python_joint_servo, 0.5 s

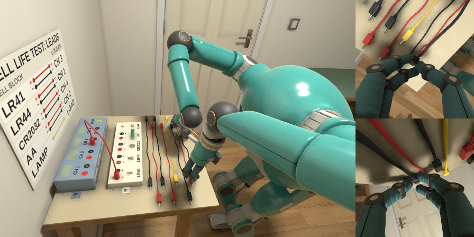R joints 141 32 -114 113 -69 100 -52, 374 -159 18, -5 -76 -65, 88 -34 33, 6, tips 0 -12 144, 12 12 147, -12 9 147. L joints 143 87 -104 138 -80 64 -65, 399 168 66, 11 -17 -98, -79 -61 1, 0, tips 0 8 144, 12 -12 147, -12 1 143. Torso joints 323. Base. Camera 553 550 526, -18 -82 -55, -98 16 8
right.servo_j([2.462, 0.566, -1.993, 1.976, -1.201, 1.737, -0.912])
right.gripper.move(0.006)
right.move_thumb(0.000, -0.012, 0.144)
right.move_index(0.012, 0.012, 0.147)
right.move_middle(-0.012, 0.009, 0.147)
left.servo_j([2.495, 1.513, -1.815, 2.405, -1.397, 1.117, -1.138])
left.gripper.move(0.000)
left.move_thumb(0.000, 0.008, 0.144)
left.move_index(0.012, -0.012, 0.147)
left.move_middle(-0.012, 0.001, 0.143)
torso.move(0.323)
base.move(0.000, 0.000, 0.000)

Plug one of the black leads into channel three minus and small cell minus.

right.servo_j([2.459, 0.566, -1.995, 1.977, -1.206, 1.732, -0.913])
right.gripper.move(0.000)
right.move_thumb(0.000, 0.018, 0.127)
right.move_index(0.012, -0.014, 0.134)
right.move_middle(-0.012, -0.016, 0.133)
left.servo_j([2.495, 1.512, -1.815, 2.404, -1.396, 1.117, -1.139])
left.move_thumb(0.000, -0.003, 0.139)
left.move_index(0.012, 0.004, 0.140)
left.move_middle(-0.012, 0.004, 0.142)
